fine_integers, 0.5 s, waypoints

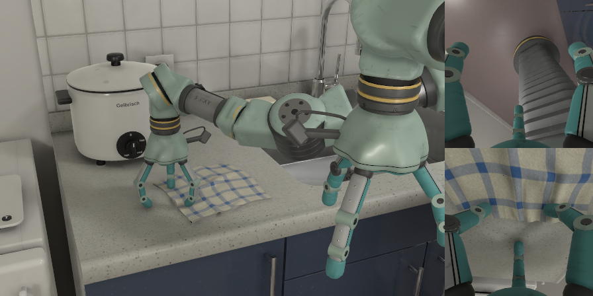R 547 -542 865, 0 0 -100, 35 94 0, 81, tips 0 -51 146, 41 24 146, -41 23 146. L 452 -22 1075, 0 0 -100, 0 -100 0, 142, tips 0 82 147, 71 -41 147, -71 -41 147. Camera 784 371 1398, -33 -85 -41, -93 37 0
54703,-54172,86463,-5650,-30889,70,8081,0,-5096,14608,4113,2357,14579,-4062,2334,14618,45195,-2175,107513,-31403,5,22,14210,0,8202,14656,7110,-4105,14652,-7109,-4105,14653

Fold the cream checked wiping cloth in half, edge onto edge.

55036,-54138,86411,-5661,-30904,75,3105,0,-2926,14319,1786,1019,14104,-1787,1000,14119,45213,-2189,107506,-31412,2,9,14210,0,8202,14656,7110,-4105,14652,-7109,-4105,14653
